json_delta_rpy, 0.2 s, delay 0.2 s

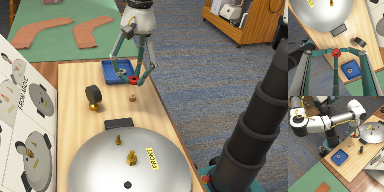R 461 -92 992, 0 0 -100, 42 -91 0, 28, tips 0 -19 199, 18 10 199, -18 11 200. Camera 659 434 1380, -32 -72 -62, -94 34 8

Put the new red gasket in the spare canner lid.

{"arm": {"position": {"x": 14.0, "y": 41.7, "z": -1.2}, "grip": 0.08}}
